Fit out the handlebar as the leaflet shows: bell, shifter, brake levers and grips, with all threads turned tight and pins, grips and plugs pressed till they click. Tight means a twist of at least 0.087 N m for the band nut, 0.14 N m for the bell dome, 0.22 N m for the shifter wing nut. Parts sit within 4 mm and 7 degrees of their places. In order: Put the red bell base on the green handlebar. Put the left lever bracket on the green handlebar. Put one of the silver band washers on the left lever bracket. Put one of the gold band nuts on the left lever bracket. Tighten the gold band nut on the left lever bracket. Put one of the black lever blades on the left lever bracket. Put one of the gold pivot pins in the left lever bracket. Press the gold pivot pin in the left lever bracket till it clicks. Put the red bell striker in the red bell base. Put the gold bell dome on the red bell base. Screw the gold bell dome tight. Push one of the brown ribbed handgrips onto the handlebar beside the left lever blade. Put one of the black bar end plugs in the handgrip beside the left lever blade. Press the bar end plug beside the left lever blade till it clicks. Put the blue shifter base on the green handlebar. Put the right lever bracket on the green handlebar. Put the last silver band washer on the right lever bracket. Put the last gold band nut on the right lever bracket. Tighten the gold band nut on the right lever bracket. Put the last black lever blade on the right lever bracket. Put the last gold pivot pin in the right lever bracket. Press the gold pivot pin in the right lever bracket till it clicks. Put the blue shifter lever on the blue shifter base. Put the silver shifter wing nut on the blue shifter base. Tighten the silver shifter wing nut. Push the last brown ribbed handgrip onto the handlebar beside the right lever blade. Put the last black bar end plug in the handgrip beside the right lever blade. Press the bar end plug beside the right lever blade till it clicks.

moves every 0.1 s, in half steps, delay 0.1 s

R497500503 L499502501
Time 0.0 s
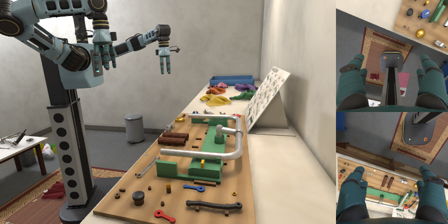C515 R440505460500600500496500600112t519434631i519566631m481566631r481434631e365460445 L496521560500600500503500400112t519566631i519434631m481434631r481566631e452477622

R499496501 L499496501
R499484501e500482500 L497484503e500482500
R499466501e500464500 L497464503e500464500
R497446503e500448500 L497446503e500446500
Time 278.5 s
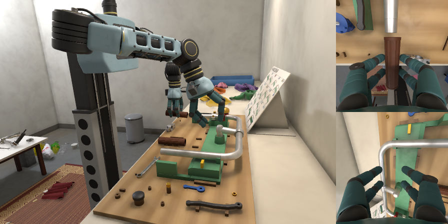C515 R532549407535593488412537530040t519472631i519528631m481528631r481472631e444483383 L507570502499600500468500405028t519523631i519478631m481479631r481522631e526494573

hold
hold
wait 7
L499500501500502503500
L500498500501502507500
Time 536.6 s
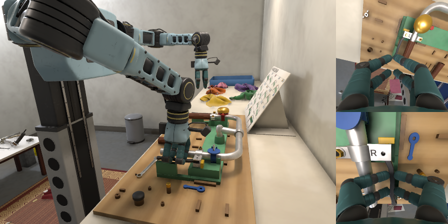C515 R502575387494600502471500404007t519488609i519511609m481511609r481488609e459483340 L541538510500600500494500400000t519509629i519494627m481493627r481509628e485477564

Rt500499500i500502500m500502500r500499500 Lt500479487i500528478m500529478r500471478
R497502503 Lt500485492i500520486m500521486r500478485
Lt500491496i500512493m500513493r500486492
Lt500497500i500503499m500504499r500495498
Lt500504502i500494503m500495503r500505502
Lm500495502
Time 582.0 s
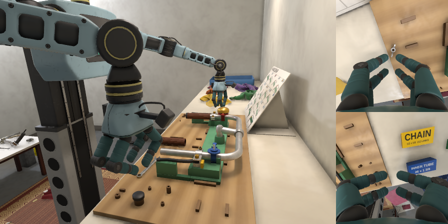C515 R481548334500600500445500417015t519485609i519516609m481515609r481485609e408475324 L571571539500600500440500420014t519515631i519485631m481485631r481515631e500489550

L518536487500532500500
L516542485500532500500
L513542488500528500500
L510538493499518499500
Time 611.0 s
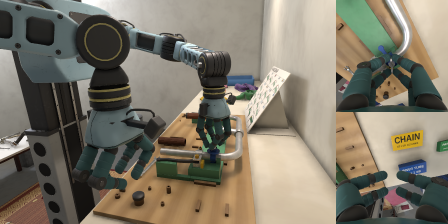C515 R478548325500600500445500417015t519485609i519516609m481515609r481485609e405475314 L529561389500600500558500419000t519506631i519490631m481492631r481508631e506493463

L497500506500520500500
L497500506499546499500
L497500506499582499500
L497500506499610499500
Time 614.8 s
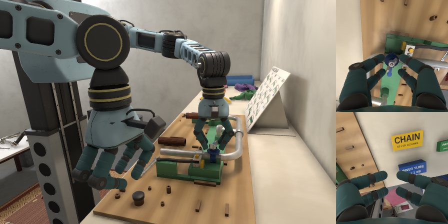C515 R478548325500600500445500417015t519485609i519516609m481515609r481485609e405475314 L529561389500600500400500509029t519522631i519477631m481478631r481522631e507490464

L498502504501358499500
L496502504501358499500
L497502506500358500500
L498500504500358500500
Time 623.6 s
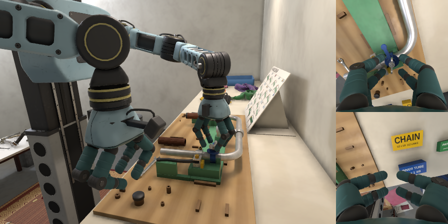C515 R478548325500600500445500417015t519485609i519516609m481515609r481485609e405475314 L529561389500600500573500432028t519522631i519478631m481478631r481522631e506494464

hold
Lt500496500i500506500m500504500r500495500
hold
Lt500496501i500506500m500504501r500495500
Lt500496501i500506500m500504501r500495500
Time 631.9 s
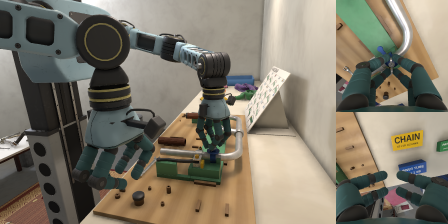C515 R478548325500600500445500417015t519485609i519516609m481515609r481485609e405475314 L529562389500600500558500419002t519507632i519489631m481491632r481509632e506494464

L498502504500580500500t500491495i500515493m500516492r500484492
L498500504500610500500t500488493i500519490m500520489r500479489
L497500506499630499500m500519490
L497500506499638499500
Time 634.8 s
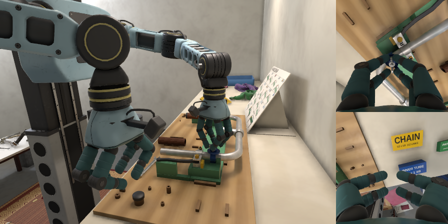C515 R478548325500600500445500417015t519485609i519516609m481515609r481485609e405475314 L529562389499600500440499580008t519510630i519486631m481489631r481512632e507490463

L496500504499452499500t500509500i500494500r500508499
L497500506499418499500
L497500506500390500500i500501500
L497500506500372500500
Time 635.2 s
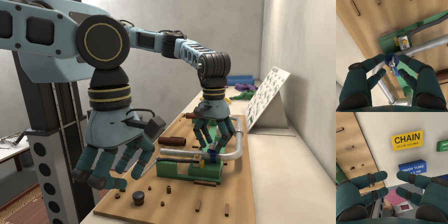C515 R478548325500600500445500417015t519485609i519516609m481515609r481485609e405475314 L529562389500600500420500559028t519522631i519477631m481479631r481522631e507490463

L497500506500364500500
L497502506500360500500
L497502506500358500500
L498500504500358500500
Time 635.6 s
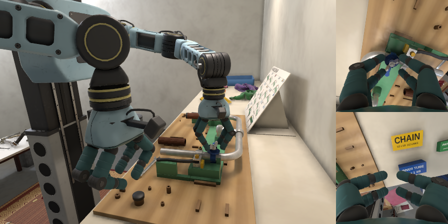C515 R478548325500600500445500417015t519485609i519516609m481515609r481485609e405475314 L529562389500600500401500490028t519522631i519478631m481478631r481523631e507491464

L498500504500358500500
L498500504501358499500
L497500506501358499500e485512481
L497500506500358500500
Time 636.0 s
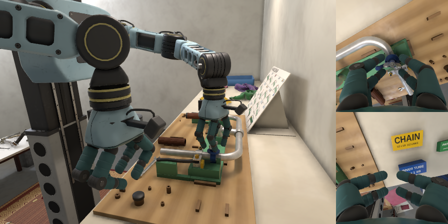C515 R478548325500600500445500417015t519485609i519516609m481515609r481485609e405475314 L529562389500600500437500423028t519522631i519478631m481478631r481523631e507491464

L497502506500358500500
L497500506500358500500
L497500506500362500500
L496500504500380500500
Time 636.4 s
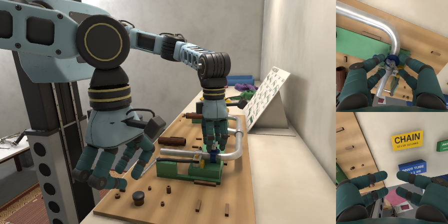C515 R478548325500600500445500417015t519485609i519516609m481515609r481485609e405475314 L529562389500600500509500400028t519522631i519478631m481478631r481523631e506493464

L496502504500404500500
L497502506500438500500
hold
L498500504
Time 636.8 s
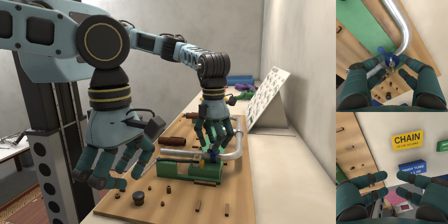C515 R478548325500600500445500417015t519485609i519516609m481515609r481485609e405475314 L529562389500600500556500417028t519522631i519478631m481478631r481523631e506494464

hold
hold
hold
L497500506t500496500i500505500m500505500r500496500
hold
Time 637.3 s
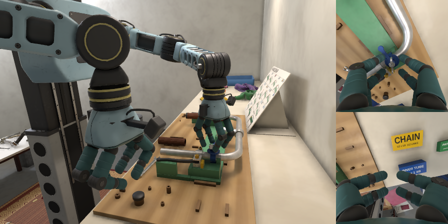C515 R478548325500600500445500417015t519485609i519516609m481515609r481485609e405475314 L529562389500600500558500419028t519522631i519478631m481478631r481523631e506494464

Lt500496500i500505500m500505500
Lt500496500i500505500m500505500r500496500
Lt500496500i500505500m500505500r500496500
Lt500496500i500505500m500505500
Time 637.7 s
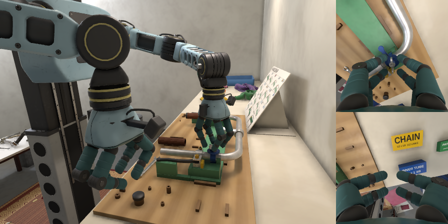C515 R478548325500600500445500417015t519485609i519516609m481515609r481485609e405475314 L529562389500600500558500419017t519517631i519484631m481484631r481518631e506494464

Lt500496500i500505500m500505500r500496500
Lt500496500i500505500m500505500r500496500
Lt500496500i500505500m500505500
Lt500496501i500505500m500505500r500496501
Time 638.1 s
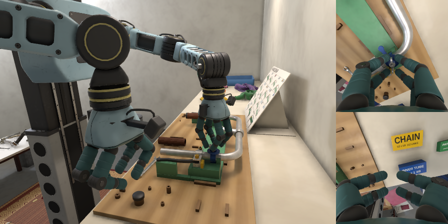C515 R478548325500600500445500417015t519485609i519516609m481515609r481485609e405475314 L529562389500600500558500419007t519512631i519489631m481490631r481514631e506494464

Lt500496501i500505500m500505500r500496501
Li500500499r500501500
Lt500496498i500508496m500506497r500494497
Lt500492495i500516492m500513493r500486493
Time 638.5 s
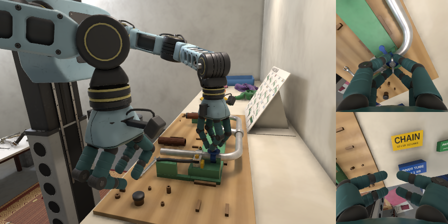C515 R478548325500600500445500417015t519485609i519516609m481515609r481485609e405475314 L529562389500600500558500419001t519509632i519491632m481494632r481512632e506494464

L498502504500504500500t500489493i500522489m500518490r500480490
L497500506500522500500i500520490m500516491r500482491
L497500506500546500500i500519490m500516491
L498500504500582500500
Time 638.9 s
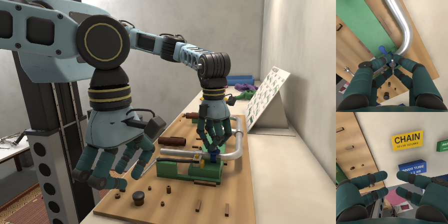C515 R478548325500600500445500417015t519485609i519516609m481515609r481485609e405475314 L529562389500600500556500417000t519508630i519493631m481496630r481510630e506494464

L498500504500610500500
L497500503499630499500
L497500503499638499500
L498500504497642500500
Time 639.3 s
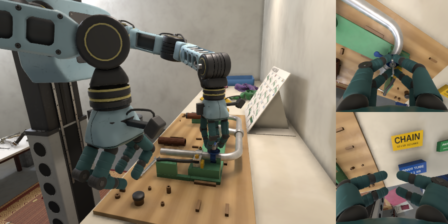C515 R478548325500600500445500417015t519485609i519516609m481515609r481485609e405475314 L529562389500600500508500400000t519508630i519493631m481496630r481510630e506493463

L497500506499642501500
L496500504499644501500
L496500504500644500500
L496500504499644499500
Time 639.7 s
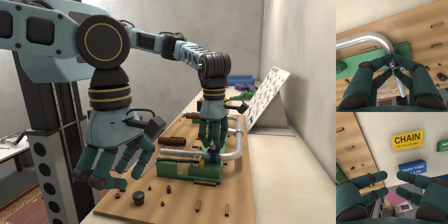C515 R478548325500600500445500417015t519485609i519516609m481515609r481485609e405475314 L529562389500600500436500423000t519508630i519493631m481496630r481510630e506492463

L496500504499644499500
L496500504499644501500
L497500506499644501500
L497500506499644501500
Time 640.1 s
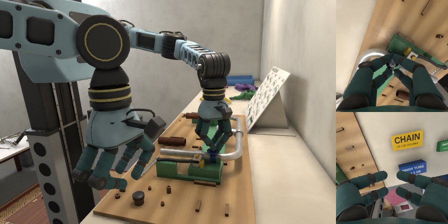C515 R478548325500600500445500417015t519485609i519516609m481515609r481485609e405475314 L529562389500600500400500492000t519508630i519493631m481496630r481510630e507491463

L497500506500640500500
L497500506500622500500
L497500506500596500500
L497500506500562500500
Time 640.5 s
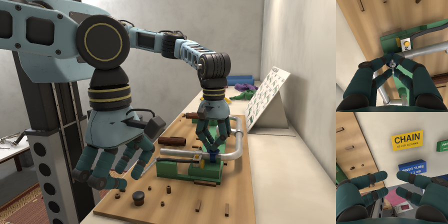C515 R478548325500600500445500417015t519485609i519516609m481515609r481485609e405475314 L529562389500600500422500563000t519508630i519493631m481496630r481510630e507490463

hold
hold
hold
hold
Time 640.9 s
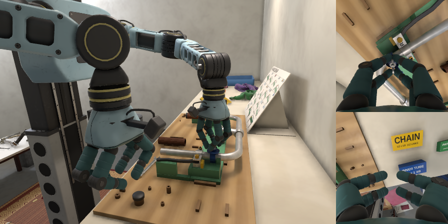C515 R478548325500600500445500417015t519485609i519516609m481515609r481485609e405475314 L529562389500600500441500581000t519508630i519493631m481496630r481510630e507490463

hold
Lt500492497i500514493m500512494r500486494
L497500506500498500500t500497499i500505498m500504498r500495498
Lt500501500i500499500m500499500r500501500
L497500506500496500500t500503500i500497500m500497500r500503500
Lt500505500i500495500m500495500r500505500
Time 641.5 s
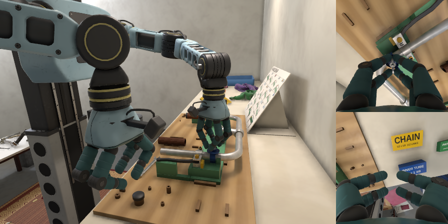C515 R478548325500600500445500417015t519485609i519516609m481515609r481485609e405475314 L529562389500600501441499581001t519509631i519492631m481494631r481511631e507490463

L497500506500492500500t500514500i500485500m500483500r500513500
L497500506500476500500t500511500i500487500m500485500r500509500
L498500504500452500500i500492500m500490500r500505500
L498500504499420499500
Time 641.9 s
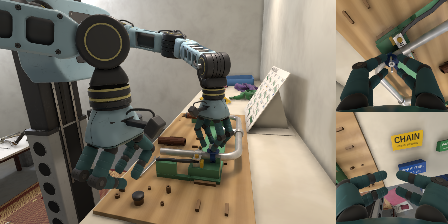C515 R478548325500600500445500417015t519485609i519516609m481515609r481485609e405475314 L529562389500600501437499578024t519520631i519481631m481482631r481521631e507490463

L498500504499392499500
L497500506500372500500
L497500506500362500500
L497500506500360500500
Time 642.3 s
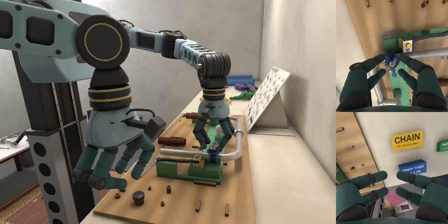C515 R478548325500600500445500417015t519485609i519516609m481515609r481485609e405475314 L529562389500600500407500537028t519522631i519478631m481478631r481522631e507490463

L497502506500358500500
L497502506500358500500
L497500506500358500500
L498500504501358499500
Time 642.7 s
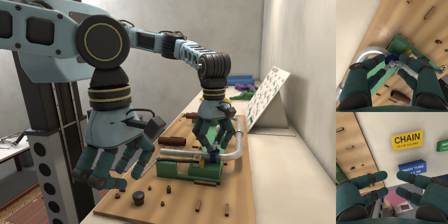C515 R478548325500600500445500417015t519485609i519516609m481515609r481485609e405475314 L529562389499600500408499462028t519522631i519478631m481478631r481522631e507491463

L498500504501358499500e484512482
L497500506501358499500
L497502506500358500500
L497500506500358500500
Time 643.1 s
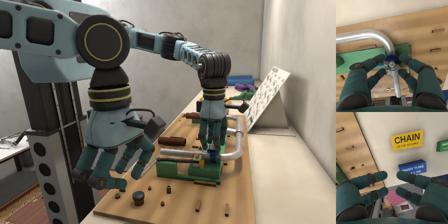C515 R478548325500600500445500417015t519485609i519516609m481515609r481485609e405475314 L529562389500600500461500408028t519522631i519478631m481478631r481522631e506492463

L497500506500362500500
L497500506500380500500
L497500506500404500500
L497502506501438499500
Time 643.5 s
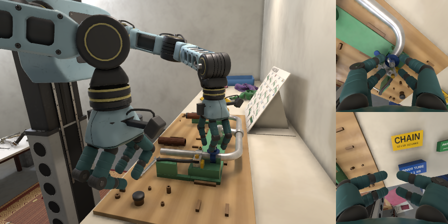C515 R478548325500600500445500417015t519485609i519516609m481515609r481485609e405475314 L529562389500600500534500406028t519522631i519478631m481478631r481522631e506493464

hold
hold
hold
hold
